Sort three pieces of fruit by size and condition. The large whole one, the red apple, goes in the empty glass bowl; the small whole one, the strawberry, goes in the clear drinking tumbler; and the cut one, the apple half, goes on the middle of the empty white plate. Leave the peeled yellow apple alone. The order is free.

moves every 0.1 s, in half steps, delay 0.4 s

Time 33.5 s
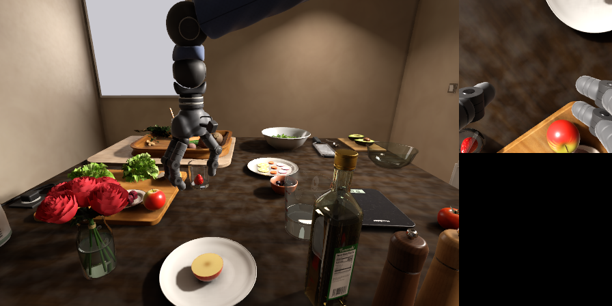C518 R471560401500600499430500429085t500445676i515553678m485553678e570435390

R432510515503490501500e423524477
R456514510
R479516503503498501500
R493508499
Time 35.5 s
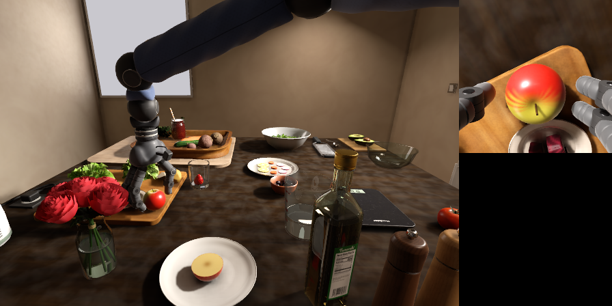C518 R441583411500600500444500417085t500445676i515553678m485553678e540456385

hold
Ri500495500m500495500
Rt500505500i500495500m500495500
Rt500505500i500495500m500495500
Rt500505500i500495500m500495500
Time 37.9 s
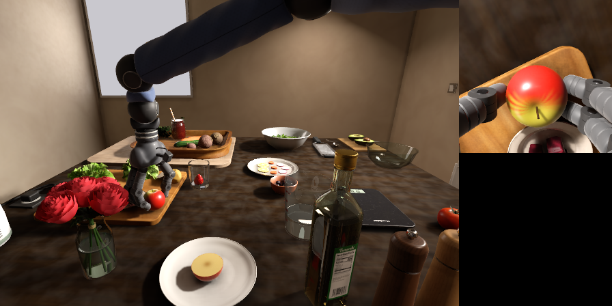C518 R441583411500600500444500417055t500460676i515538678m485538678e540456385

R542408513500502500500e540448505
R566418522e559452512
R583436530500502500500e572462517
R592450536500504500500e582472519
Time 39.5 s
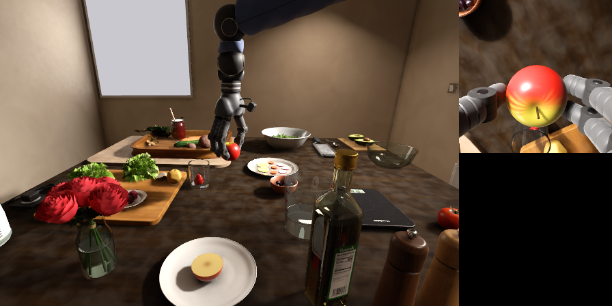C518 R504554437498600503438501421055t500460676i515538678m485538678e602436394

R604496537502504499500e573516495
R605496539502504499500e571514491
R602494538502504499500
R602494538502504499500e572538493
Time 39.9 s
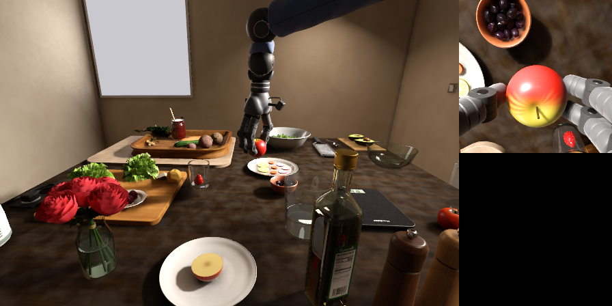C518 R527554446498600504436502423055t500460676i515538678m485538678e621437393

R605496539504504498500
R605498539504504498500
R604496537502504499500
R604494537503504501500
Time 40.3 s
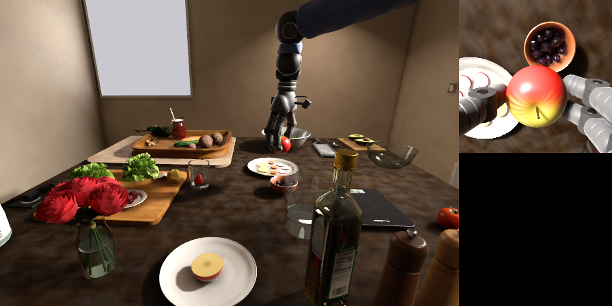C518 R549553455498600505434502425055t500460676i515538678m485538678e638441391

R604494537503504501500e550514483
R604496537502504499500
R603494540504504498500
R602496538504504498500
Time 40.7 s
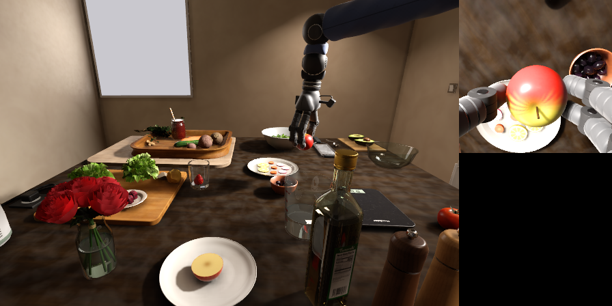C518 R572554464497600506432503427055t500460676i515538678m485538678e653447387

R605496539502504499500
R604496537502504499500
R604496537504504498500
R606494536504504498500
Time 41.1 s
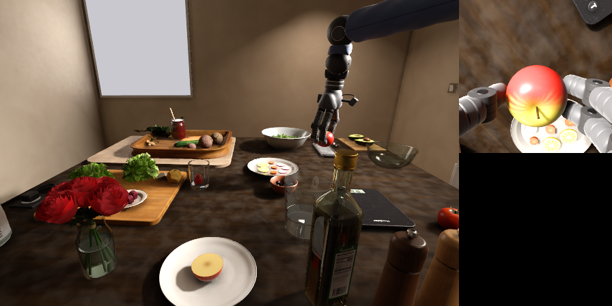C518 R594554474497600508430503429055t500460676i515538678m485538678e664450383

R604494537502504499500
R604496537502504499500
R601496536504504498500
R604496537
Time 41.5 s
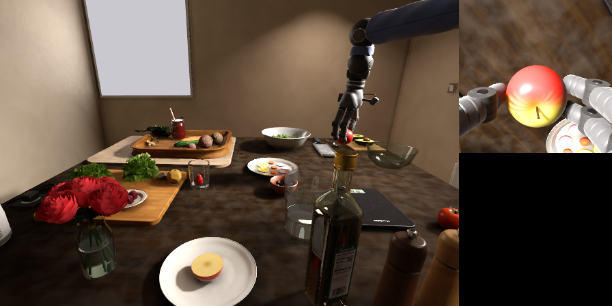C518 R617554483496600509428504431055t500460676i515538678m485538678e671455380

R604496537504504498500
R604498537
R603500535501504497500
R601502536
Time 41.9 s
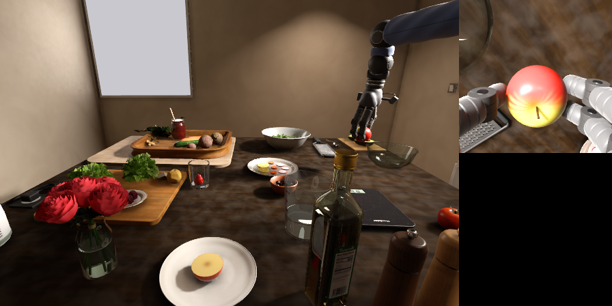C518 R642554493496599510426504433055t500460676i515538678m485538678e674458379

R591504534504502498500
R577506528504502498500
R560508518
R533510509
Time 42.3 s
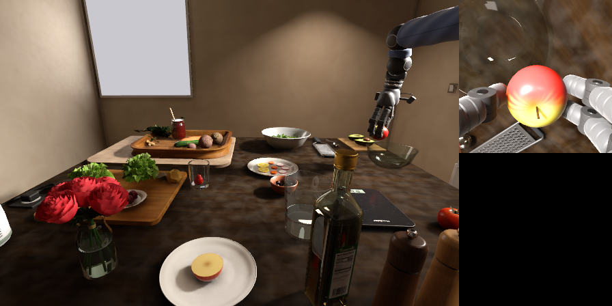C518 R662555501496599510425503434055t500460676i515538678m485538678e668459383

R516506501
R505500496
R498496492
hold
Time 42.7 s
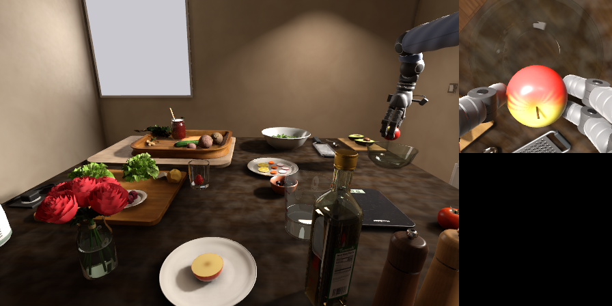C518 R675558507496599511424504435055t500460676i515538678m485538678e659463388

hold
R497516488
R498536486502502499500
R501556484e499548503
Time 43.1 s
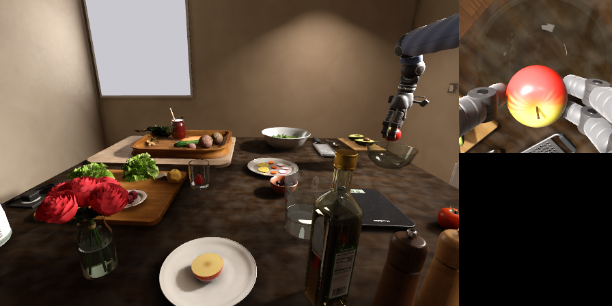C518 R676559508497599511424505435055t500460676i515538678m485538678e658464388

R502566486
R499570489
R498564492
R500554491
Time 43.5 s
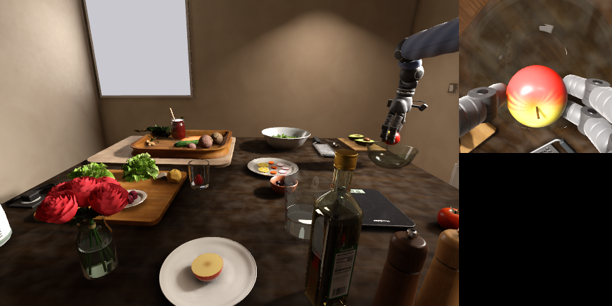C518 R676567507497599512424506435055t500460676i515538678m485538678e661468387

R498540492
R500526491e471538514
R500514491e471534514
R500506491e470528512
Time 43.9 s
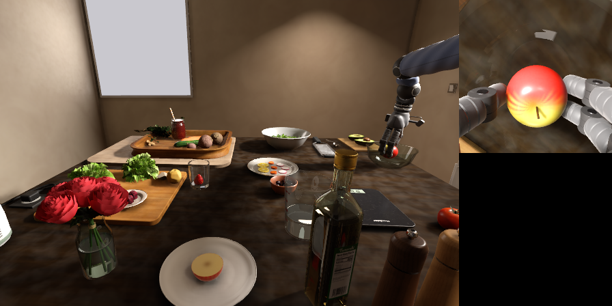C518 R676582507498599511424506435055t500460676i515538678m485538678e662475387

R498498492
hold
hold
Rt500508499i500495500m500494499
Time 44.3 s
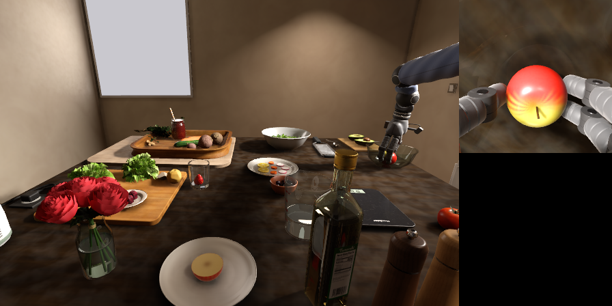C518 R676587507497599512424505435055t500460676i515538678m485538678e661479387

Rt500503500i500498500m500498500
Rt500499500i500501500m500501500
Rt500498500i500502500m500502500
Rt500497500i500503500m500503500
Rt500496500i500504500m500504500
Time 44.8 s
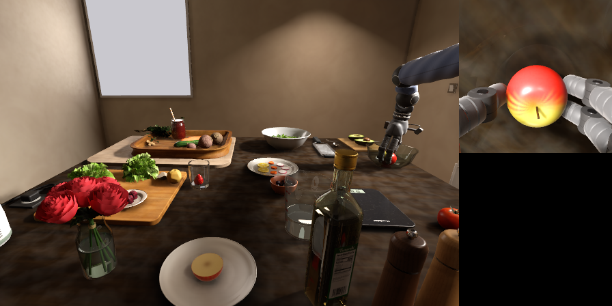C518 R676587506497599512424506435056t500460676i515538678m485539678e661479387

Rt500494500i500507500m500507500
hold
Rm500504500
R498496492t500498500
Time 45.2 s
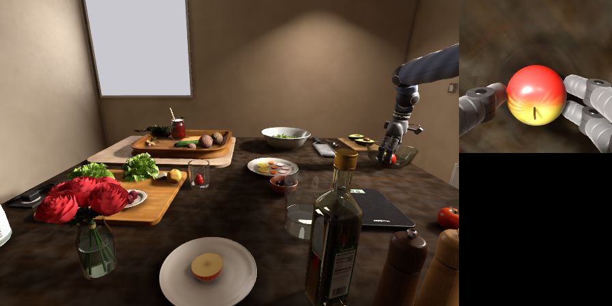C518 R676587507497599512424506435061t500458677i515540678m485541678e661479387

hold
hold
R498476492t500492500i500508500m500508500
R498454492t500487500i500514500m500513500
R498426492t500488500m500512500
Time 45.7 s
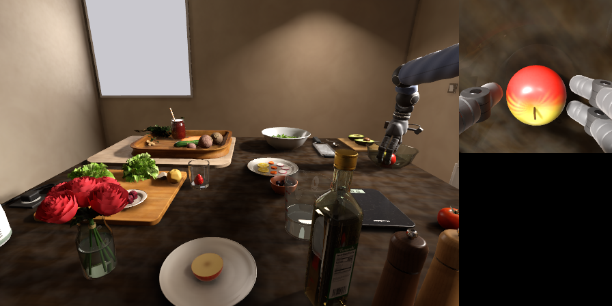C518 R676587507497599512424506435072t500452677i515546678m485547678e661479387

R498408490
R497396488
R496394486
R492398477
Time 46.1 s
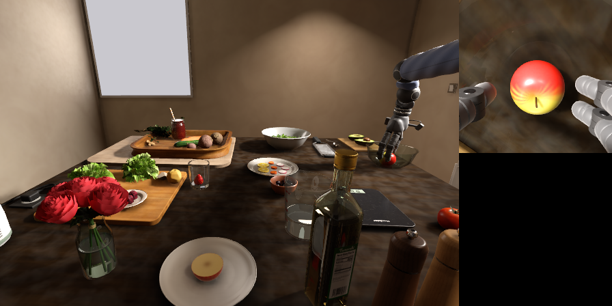C518 R676578507497599512424506435094t500441677i515557679m485557678e663475387

R490404469
R492428464
R490454465
R488468466e513486490
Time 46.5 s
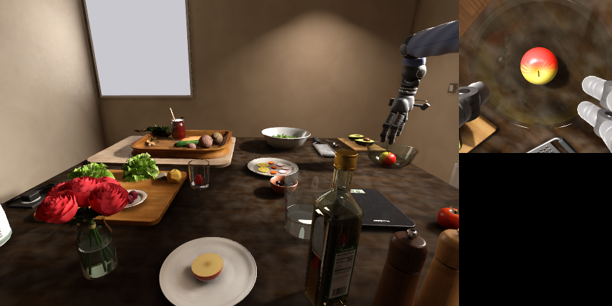C518 R675557505497599513424506435099t500439677i515560678m485560678e666465384

R490474469e510478489
R492476473e504482494
R494484478e496490500
hold
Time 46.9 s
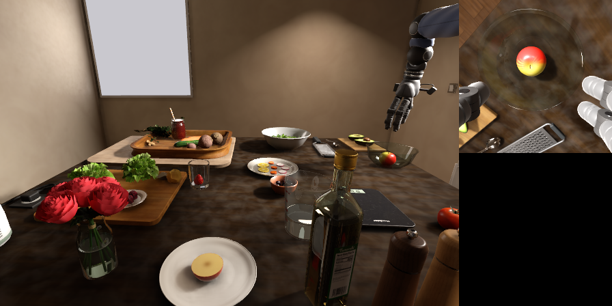C518 R674545499497599512424506435099t500439677i515560678m485560678e675461378

R499496494
hold
hold
hold
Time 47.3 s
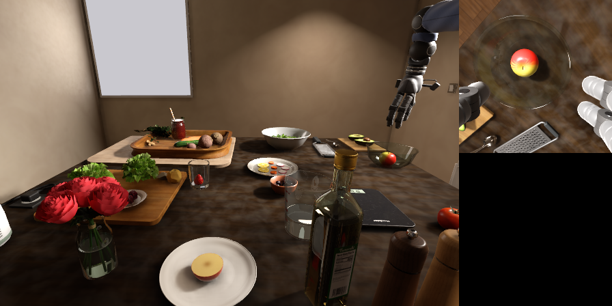C518 R673543495497599512424506436099t500439677i515560678m485560678e679458375

hold
hold
hold
hold
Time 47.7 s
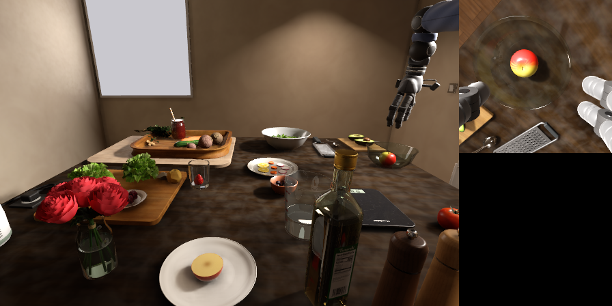C518 R673543495497599512424506435099t500439677i515560678m485560678e679458376

hold
hold
hold
hold
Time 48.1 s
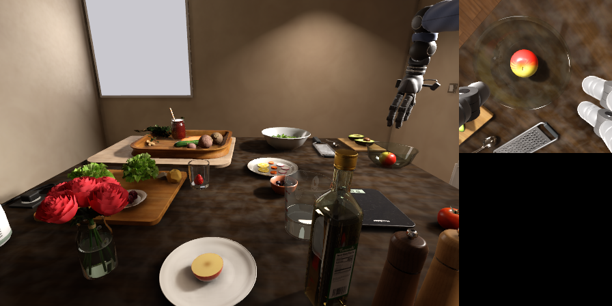C518 R673543495497599512424506435099t500439677i515560678m485560678e679458376

hold
hold
hold
hold
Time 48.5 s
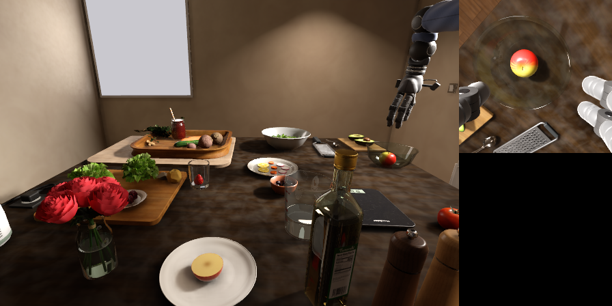C518 R673543495497599512424506435099t500439677i515560678m485560678e679458376

done
